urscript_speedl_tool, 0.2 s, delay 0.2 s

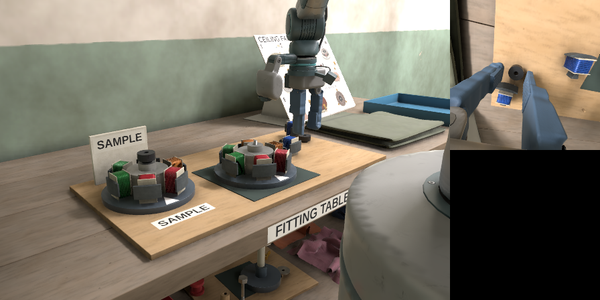R 183 245 929, 0 100 -1, -82 -1 -58, 40. Camera 292, 0 31 95, 100 1 0

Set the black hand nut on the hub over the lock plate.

speedl(in_tool([0.001, -0.004, 0.027, 0.00, 0.00, 0.00]), a=5)
rq_move(142)
